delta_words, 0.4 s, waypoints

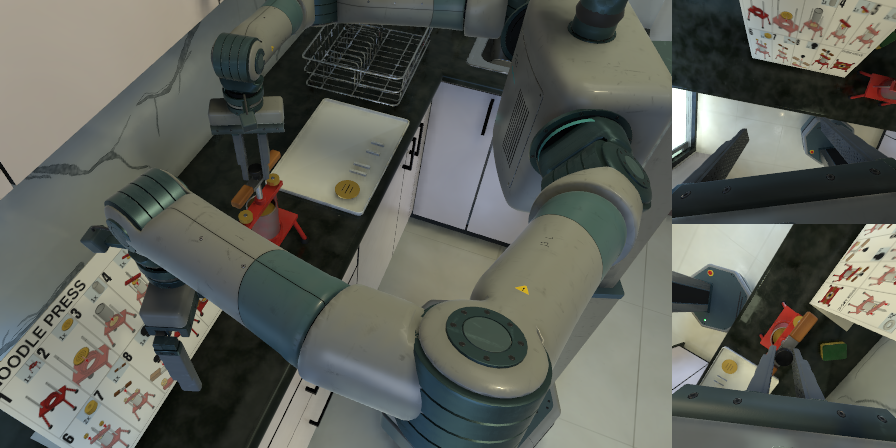R -159 750 753, 0 100 0, -100 0 -6, 28. L -183 661 347, 0 100 0, 6 0 100, 128. Camera 1891, 0 77 64, 100 0 0

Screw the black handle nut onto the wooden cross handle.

R right 1 down 2 away 1 cw 1 open 10 L right 0
